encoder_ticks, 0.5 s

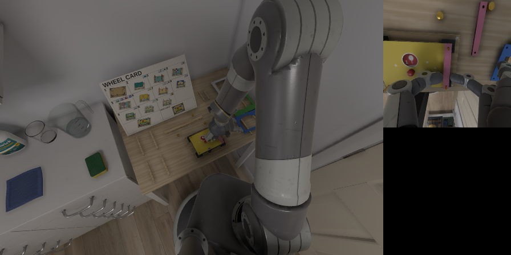R joints -30 35 1 131 -30 15 95, 410 179 40, 7 -6 -100, 73 -68 9, 14, tips 0 -20 158, 30 113 166, 0 17 161, -30 112 166. Torso joints 830. Base. Head 20 62. Camera 0 179 860, 44 16 -88, 35 -94 0
1708,2448,2058,3544,1712,2218,3129,14,0,-20,158,30,113,166,0,17,161,-30,112,166,830,0,0,2048,2279,2755

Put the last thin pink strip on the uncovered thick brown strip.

1758,2446,2093,3445,1707,2336,3033,15,0,-20,158,30,124,158,0,18,160,-30,124,158,830,0,0,2048,2279,2755
